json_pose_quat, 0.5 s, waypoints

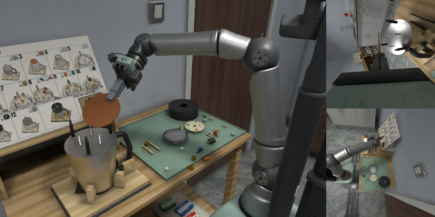R 380 374 312, -31 79 -53, 34 -42 -84, 3. Base. Camera -246 680 620, 70 -56 -45, -63 -78 0
{"arm": {"position": [0.380, 0.374, 0.312], "rotation": [0.484, -0.842, -0.232, 0.053], "gripper": 0.003}, "base": [0.000, 0.000, 0.000]}

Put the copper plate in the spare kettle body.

{"arm": {"position": [0.369, 0.396, 0.287], "rotation": [0.612, -0.790, -0.006, -0.038], "gripper": 0.000}}
